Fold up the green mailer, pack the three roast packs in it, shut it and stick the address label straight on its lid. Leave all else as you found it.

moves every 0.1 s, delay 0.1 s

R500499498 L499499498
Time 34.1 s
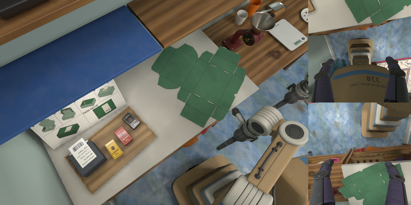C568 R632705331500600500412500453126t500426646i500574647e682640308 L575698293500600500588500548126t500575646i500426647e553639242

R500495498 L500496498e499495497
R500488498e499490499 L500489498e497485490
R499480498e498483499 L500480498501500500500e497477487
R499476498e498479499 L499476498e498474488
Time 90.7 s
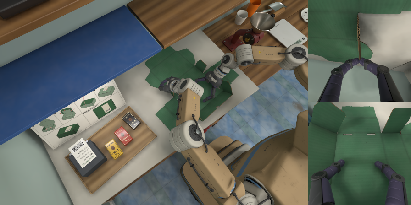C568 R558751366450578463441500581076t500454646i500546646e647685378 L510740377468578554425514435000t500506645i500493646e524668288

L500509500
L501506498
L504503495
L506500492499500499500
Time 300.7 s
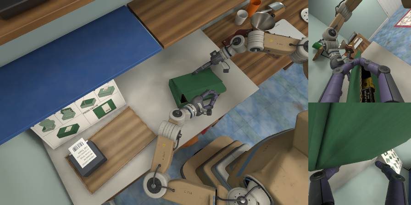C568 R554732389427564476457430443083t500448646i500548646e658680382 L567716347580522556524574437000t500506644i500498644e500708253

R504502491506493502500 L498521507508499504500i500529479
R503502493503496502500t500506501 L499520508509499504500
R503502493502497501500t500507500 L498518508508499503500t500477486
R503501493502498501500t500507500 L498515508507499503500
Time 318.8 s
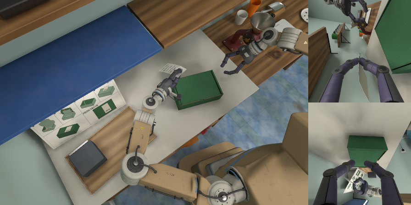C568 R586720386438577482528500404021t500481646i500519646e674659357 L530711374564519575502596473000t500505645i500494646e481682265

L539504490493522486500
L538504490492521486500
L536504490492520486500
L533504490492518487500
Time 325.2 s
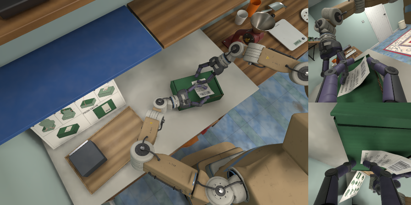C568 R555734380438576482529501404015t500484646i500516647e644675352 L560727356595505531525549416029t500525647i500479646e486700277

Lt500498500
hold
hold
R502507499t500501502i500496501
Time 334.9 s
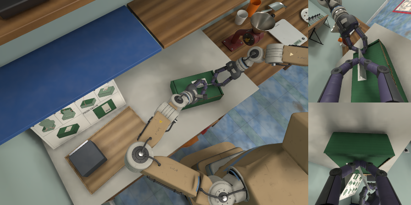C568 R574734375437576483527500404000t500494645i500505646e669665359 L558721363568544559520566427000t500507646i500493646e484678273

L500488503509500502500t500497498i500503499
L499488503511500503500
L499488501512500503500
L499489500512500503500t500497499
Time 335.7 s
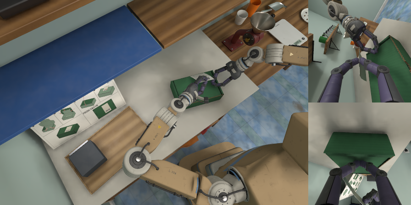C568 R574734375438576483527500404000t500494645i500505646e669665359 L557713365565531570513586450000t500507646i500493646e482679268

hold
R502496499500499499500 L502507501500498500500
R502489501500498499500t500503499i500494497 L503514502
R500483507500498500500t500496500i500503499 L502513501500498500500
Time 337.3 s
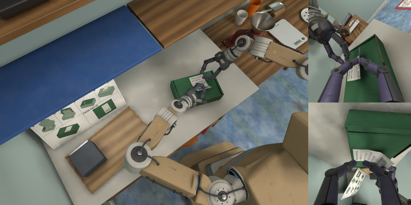C568 R559728383439577481529500404014t500485646i500515647e649669353 L558729362566545560522565427000t500506646i500493646e483681272

R490507495 L502506499487500496500
R495507497 L502504499490500498500
R499508498 L502502499492500498500
R502509498 L501501499
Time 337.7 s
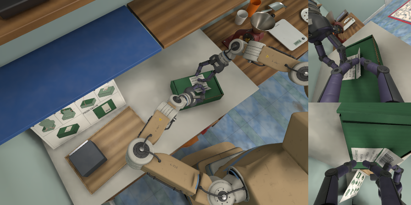C568 R555733381439577481529500404014t500485646i500515647e643674351 L558732361569551550526548416000t500507646i500493646e485680276

R502510498 Lt500496498i500505498
R502506499 L501500500t500495498i500506498
Rt500499501 Li500505498
R503500498 Lt500496499i500504499
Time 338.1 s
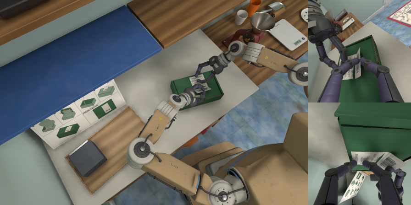C568 R555734381438576482529501404013t500486645i500515647e643675351 L558732361570552550526547416000t500507646i500493646e485680277

R503495496t500498502 Lt500496498i500505498
R504495492 Lt500495498i500506498
R505497489 Li500505498
R505503491t500501500 Lt500496498i500504499
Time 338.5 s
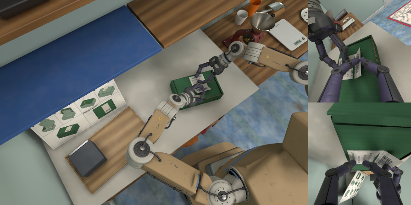C568 R555733379439577481529500404015t500484647i500515647e646672352 L558733361569552550526547416000t500507646i500493646e485680277

R504508494t500501499 Lt500497498i500503499
R503507497
hold
hold
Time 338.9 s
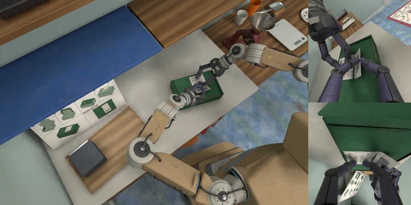C568 R555734378438576482529501404014t500484646i500515647e647672353 L558733361569552550526547416000t500507646i500492646e485680277

Lt500497499i500503499
Lt500499500i500501500
L502498499t500501500i500499500
Lt500503500i500497500
Rt500501501 Lt500506500i500495500
Lt500512500i500489500
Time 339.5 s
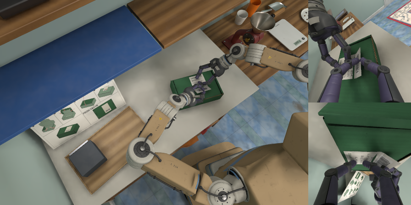C568 R555734378437576482529502404014t500484646i500515647e647672353 L558733361569552550526547416000t500508646i500491646e485680277

Lt500513500i500492500
Lt500512500
hold
Rt500497502
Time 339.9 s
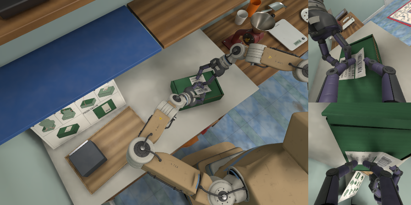C568 R556734378438576482529501404011t500487645i500515647e647672353 L558733362569552550526547416021t500520645i500482646e485680277

Rt500496502
L502497497t500503501
Rt500495502
Rt500494502
Lt500502501
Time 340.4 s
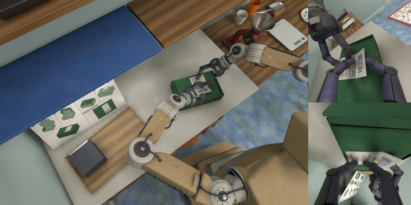C568 R556734378438576482529501404011t500487645i500515647e647672353 L558733361569552550526547416022t500521645i500482646e485680277

Rt500493502 Lt500500501
Lt500496500
R502506498
Rt500493503
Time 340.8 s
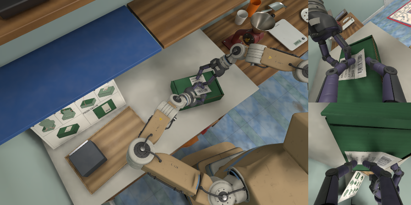C568 R556734378438576482529501404012t500486645i500515647e647672353 L559732361569552550526547416022t500521646i500482646e485680277

R503505498
R504499498 Lt500499500
R507493498499501499500t500493503
R514489493
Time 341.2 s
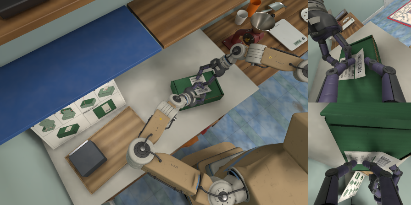C568 R556734378438577482529500404016t500482647i500515647e649671353 L558733361570552550526547416020t500519646i500482646e485680277

R521488486t500501500
R523492476t500504498
R520496471t500505498
R512501477
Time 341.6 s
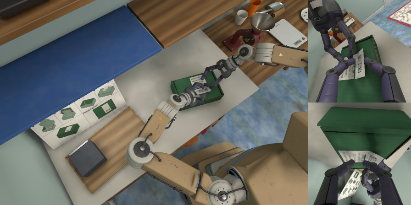C568 R564730371438576482528500404016t500482647i500515647e661664356 L559732361569552550526547416020t500519646i500482646e485680276

R506506487 L501499498
R503509495
R502511498 L502498498
R502512499 L502496498
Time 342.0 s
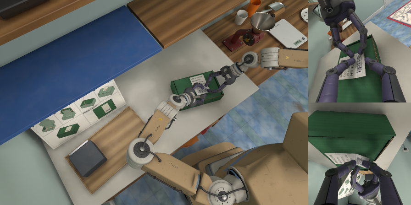C568 R566732366438576482528500404012t500484646i500512645e663665357 L558733361569552550526547416022t500521647i500482646e485680276

R502512499i500505502 L502495497t500497499
Ri500508504 L502494497
R502509499i500510506 L503492498500501500500t500496498e501495501
Ri500507504 L501491498e502493501
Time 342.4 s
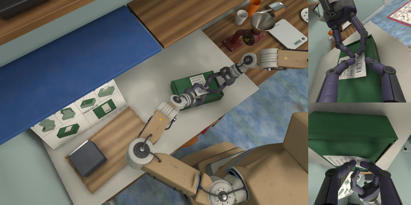C568 R566734366438576482528500404010t500485646i500511644e663666358 L559732360570552550526547416022t500520647i500482646e485680276

Ri500501500 L502491498t500499500e501494500
L500489496t500501500
L499486495t500501501
R503506498 L499489495
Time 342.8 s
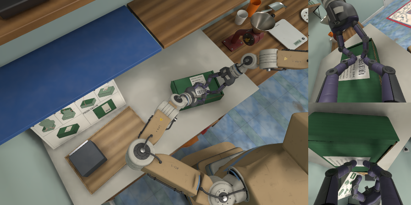C568 R566734366437576482528501404014t500485646i500516647e663666358 L559728359570552550525547416019t500518646i500482646e485677274

Ri500500501 L500493496
Rt500499501i500499500 L501496498
hold
Rt500499501
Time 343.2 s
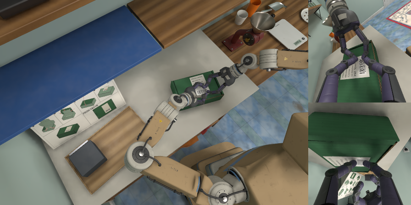C568 R566734366437576482528501404014t500485646i500515647e663666358 L558725358570552550525547415020t500518646i500482646e484676273

hold
R502505498 L498498498501500500500t500506500i500494500
R502499499 L485492492506502500500t500518500i500482500
R499493499 L471487486512503500500t500529500i500471500
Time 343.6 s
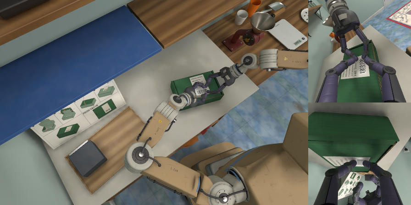C568 R566734366437576482528501404014t500485646i500515647e663666358 L557725357570551550525548416025t500522646i500479646e484676272

R488492501 L463485485514504500500
R480496503 L461486486514504500500
R485505502 L460489489513504500500
R495511501 L460491491512504500500
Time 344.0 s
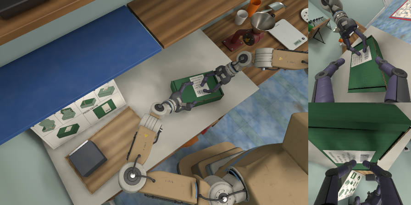C568 R560733367439577481529500404015t500484647i500515647e657666356 L540719351573540556521564426077t500548646i500454647e479681257

R501508500 L459491492512504500500e497505482
R502505499t500499500 L460491493512503500500e498504486
R502499498e495497497 L464492494511503500500e499505492
R500493496t500498501 L471494495508503500500e499503497
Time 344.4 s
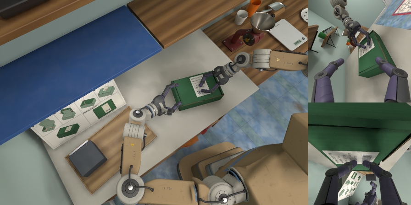C568 R559734367438576482528501404013t500486645i500515647e656668356 L522715348576530558517577438079t500548646i500452646e478684248

R493492489 L478495495506502500500
R488496483 L486496496505501500500
R491505487
R497511494t500501500 L499498499
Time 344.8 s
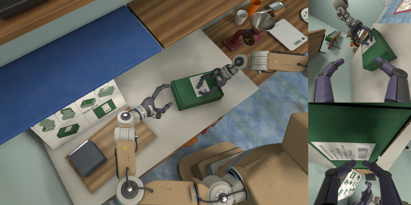C568 R555734362439577482528500404015t500484646i500515647e652667354 L513714347577524559516582445079t500548646i500452646e477685246

R501507499
R502505498
R501499499
R500493504t500498501
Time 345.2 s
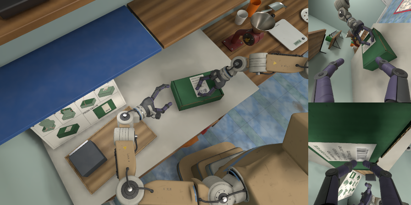C568 R554734363438576482528501404013t500485646i500515647e652668354 L513714347577524559516582445079t500548646i500452646e477685246

R494492523
R490496539t500499500
R492504531
R497509514t500501500
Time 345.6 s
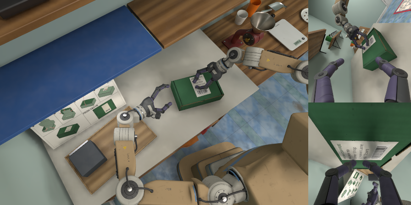C568 R551733374439577481529499404015t500484646i500515647e645671351 L513714347577524559516582445079t500548646i500452646e477685246

R501507503
R503505500t500497501
R504500500t500496502
R507494502t500495502
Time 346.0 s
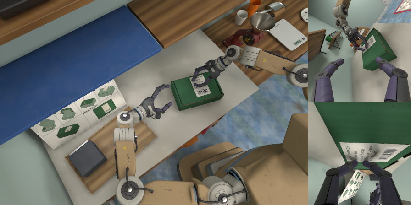C568 R550734376438576481529500404011t500488645i500515647e642675350 L513714347577524559516582445079t500548646i500452646e477685246

R520493510t500495502
R533495518t500498500
R529503515t500501500
R514509506t500501499
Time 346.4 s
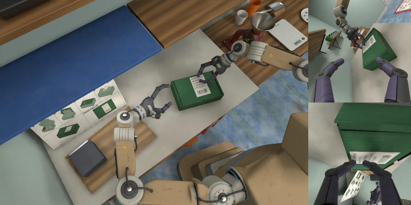C568 R559733382438576482528500404015t500483647i500515647e648672353 L513714347577524559516582445079t500548646i500452646e477685246

R504508500
hold
Rt500500501
hold
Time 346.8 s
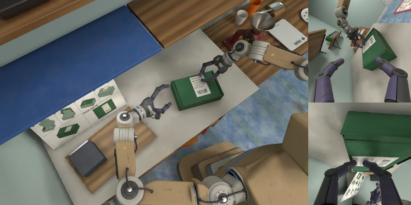C568 R560734382437576482529501404014t500485645i500515647e650673355 L513714347577524559516582445079t500548646i500452646e477685246

hold
Rt500499501
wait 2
L502498500
Rt500498501 L503497500
hold
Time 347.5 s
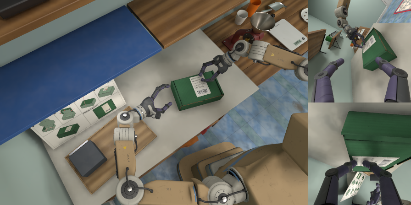C568 R560734383437576482529501404013t500485646i500515647e650673355 L513714347577524559516582445079t500548646i500452646e477685246

hold
Rt500498502
hold
R503503498t500486501i500511500
R503496498t500473500i500523500
R505484499t500459499i500532500
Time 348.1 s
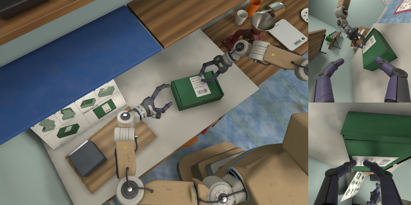C568 R560734382438576482529501404022t500481646i500519647e650673355 L514714347577524559516582445079t500548646i500452646e477685246

R508469498t500471499 L501498499
R517465497t500489499
R530473497t500502500
R539482499
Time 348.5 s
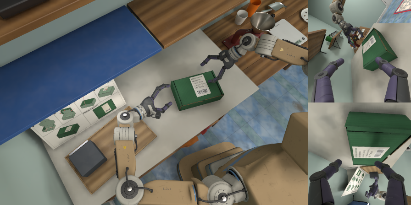C568 R565722382438576482528500404083t500447646i500547647e654666354 L513714347577524559516582445079t500548646i500452646e477685246

R543485500t500503500
R542486499
R540488499t500501500
R532491499e524490498
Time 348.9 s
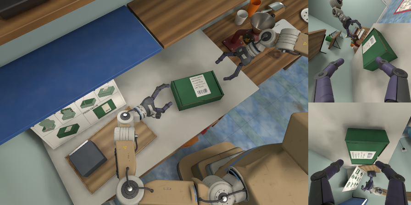C568 R583717382438576482528501404080t500451646i500548647e672658356 L514714347577524559516582445079t500548646i500452646e477685246

R519494499
R507497499
hold
hold
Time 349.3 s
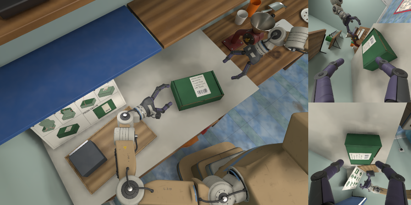C568 R589715382438576482528500404080t500451646i500548647e680655356 L513714347577524559516582445079t500548646i500452646e477685246

R502499499
hold
hold
hold
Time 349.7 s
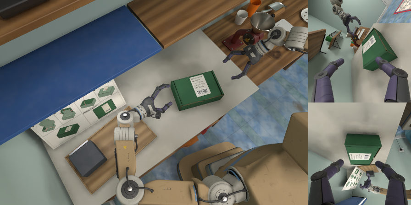C568 R589715382438577482528500404080t500451646i500548647e680655356 L513714347577524559516582445079t500548646i500452646e477685246

hold
hold
hold
hold
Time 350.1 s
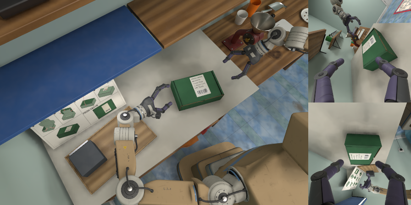C568 R589715382438577482528500404080t500451646i500548647e680655356 L513714347577524559516582445079t500548646i500452646e477685246

done
